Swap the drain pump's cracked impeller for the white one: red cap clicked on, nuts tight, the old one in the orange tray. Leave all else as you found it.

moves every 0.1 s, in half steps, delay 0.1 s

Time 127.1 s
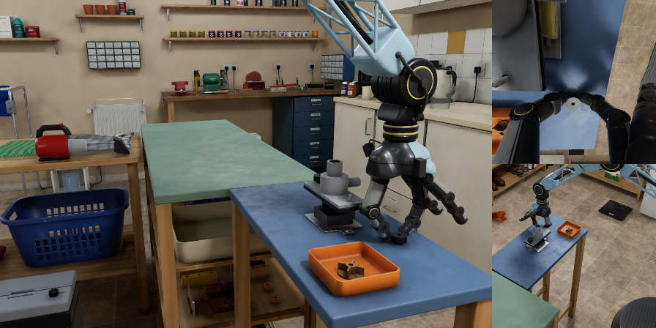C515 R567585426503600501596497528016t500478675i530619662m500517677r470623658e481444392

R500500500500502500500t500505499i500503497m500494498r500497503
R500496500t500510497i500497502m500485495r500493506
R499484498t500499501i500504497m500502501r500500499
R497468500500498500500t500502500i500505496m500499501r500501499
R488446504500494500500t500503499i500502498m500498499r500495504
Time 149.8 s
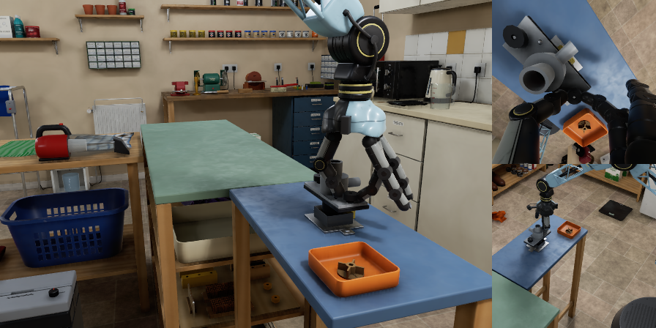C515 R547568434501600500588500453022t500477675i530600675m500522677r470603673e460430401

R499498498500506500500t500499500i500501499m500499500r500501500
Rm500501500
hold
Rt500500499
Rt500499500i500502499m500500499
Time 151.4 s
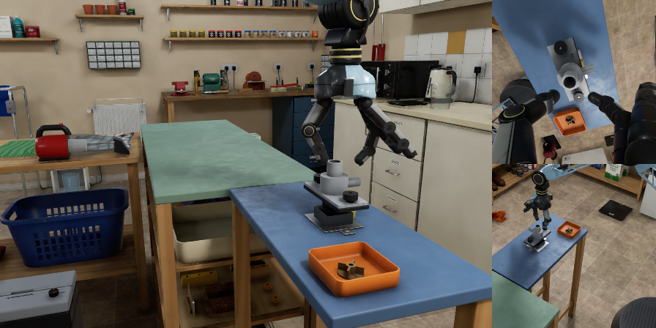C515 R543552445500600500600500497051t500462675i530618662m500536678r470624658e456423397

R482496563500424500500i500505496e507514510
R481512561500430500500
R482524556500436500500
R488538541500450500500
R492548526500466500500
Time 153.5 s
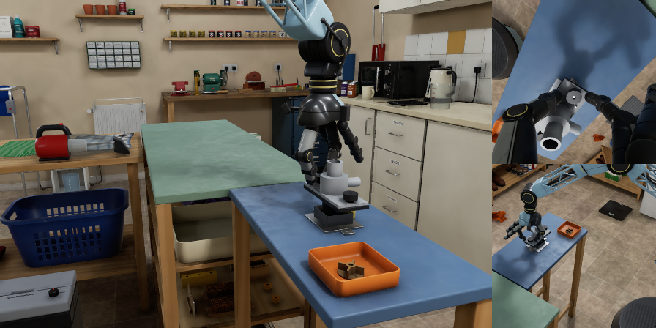C515 R538567465500600500568500573039t500468675i530625657m500530678r470624657e463436403

R500500500500502500500t500504500m500496500
R500500500500506500500t500504500m500496500
R500500500500524500500t500504500m500496500
R500498500500542500500t500504500m500496500
R498500501500554500500t500499500m500500501
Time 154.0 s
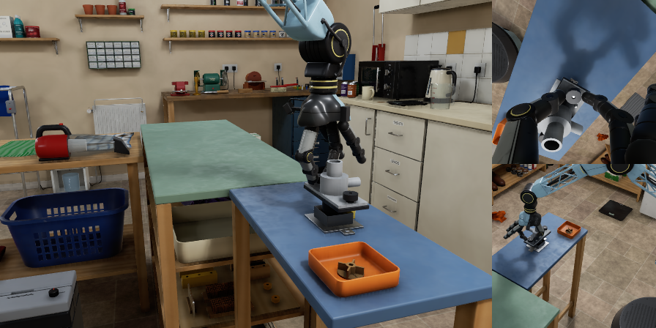C515 R538567465500600500577500563028t500473676i530625657m500524678r470624657e462436404

R499500498500558500500t500510497i500496503m500484495r500497503
R499500498500558500500t500521492i500493506m500468485r500493506
R499500498500558500500t500529487i500493506m500457476r500493506
R499500498500558500500i500492506r500492506
R500498497500554500500t500528487i500492506m500456476r500492506
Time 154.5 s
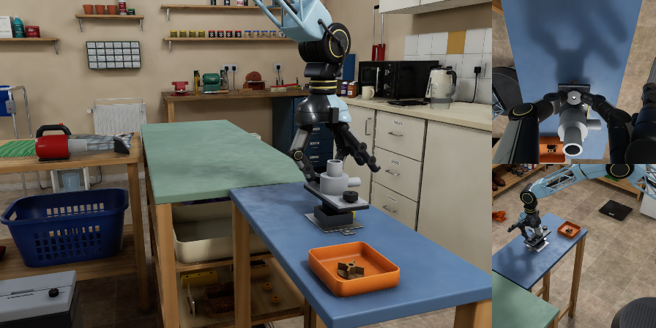C515 R538568466500600500598500520021t500477675i530620661m500521677r470619662e459437408

R500498500500536500500i500492506m500456476r500492506
Ri500492505r500492505
Ri500492505r500492505
Ri500492505r500492505
Rt500521491i500495503m500466484r500495503
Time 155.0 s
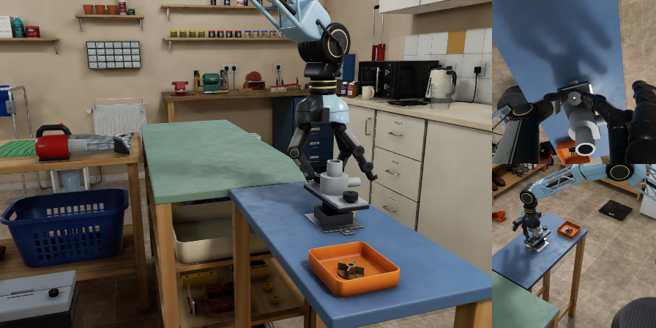C515 R538567466500600500600500495022t500477675i530607670m500522677r470607670e457438410

Rt500507498i500501499m500487496r500501499
Rt500499500i500505497m500500501r500505497
Ri500505497m500501500r500505497
Rt500499500
Rt500499500m500500499
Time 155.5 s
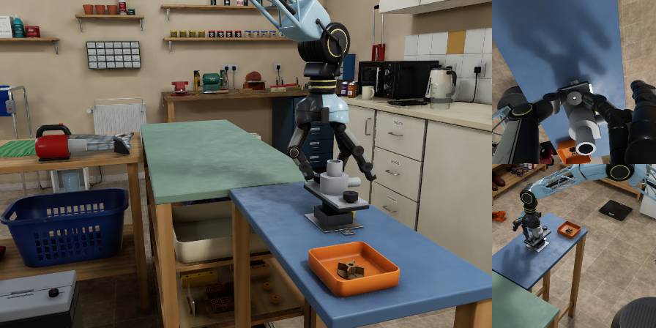C515 R538567466500600500600500495026t500475675i530607670m500524679r470607670e456438410

Rt500497500m500501499
Rt500492500i500506496m500506499r500506496
R500496497t500487500i500511492m500511499r500511492
R502484499t500486500i500513491m500513500r500513491
R500468500t500487501i500510492m500512501r500510492
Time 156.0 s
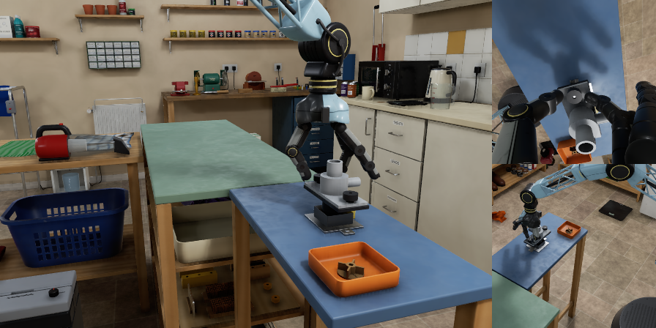C515 R538567465500600500600500494043t500466675i530615665m500532677r470615665e456438410

R495450494502504499500t500489501i500506495m500510501r500507495e481470491
R490438483504510499500i500504497e468454484
R480426463509520496500t500496500r500502498e453430470
R471422444514530495500e443410453
R466424431515538494500r500502498
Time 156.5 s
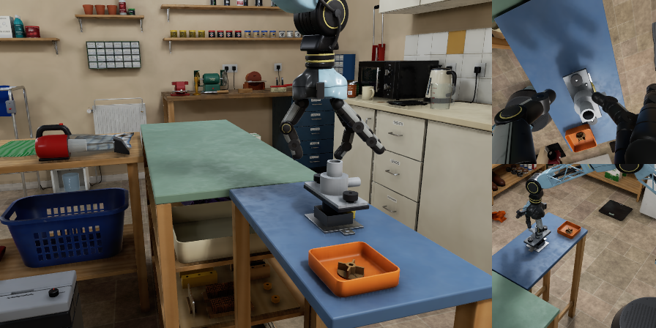C515 R534549458504600507598498480067t500454676i530625657m500544678r470622660e446421403

R461436424517540493500r500504496
R459446421518542491500
R457450418520546493500
R458458419518544494500
R464470432515538494500
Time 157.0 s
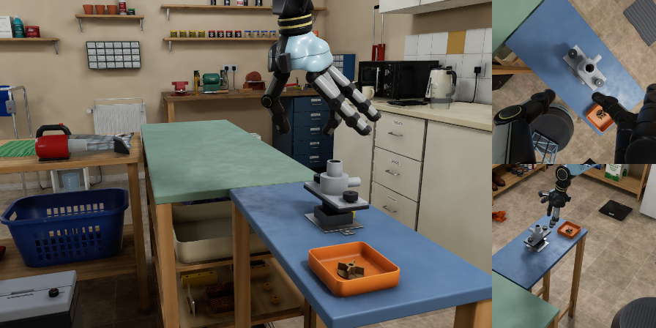C515 R524536440515597520584498446067t500453676i530624657m500544678r470622660e433402387

R473482450511528494500
R483492467508518497500
R491500482504510499500
R497502492500504500500
hold
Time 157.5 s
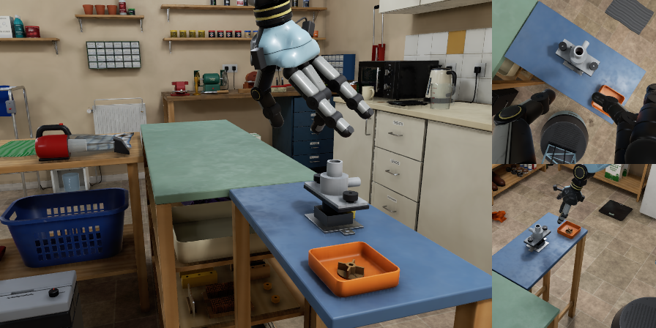C515 R519533429523594524572500430067t500453676i530624657m500544678r470622660e424393374

hold
hold
hold
hold
hold
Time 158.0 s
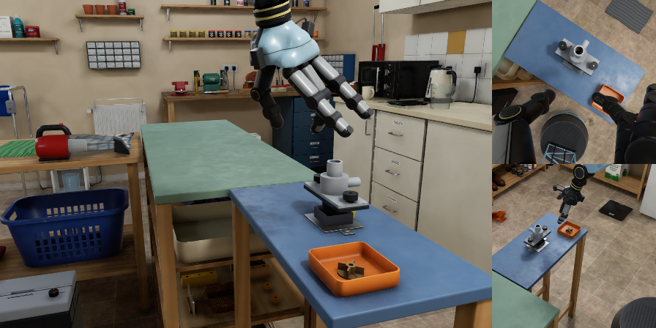C515 R519533430523594524572500430067t500453676i530624657m500544678r470622660e424393375

hold
hold
hold
hold
hold
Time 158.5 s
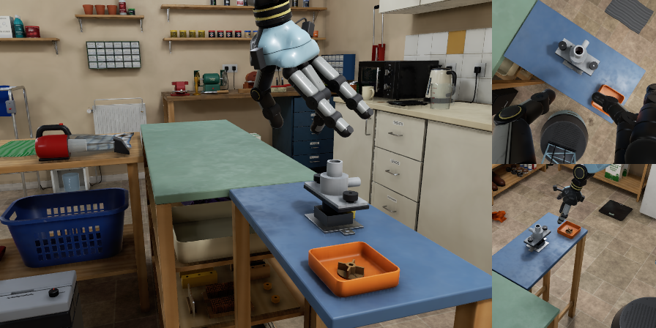C515 R519533430523594524572500430067t500453676i530624657m500544678r470622660e424393375

done
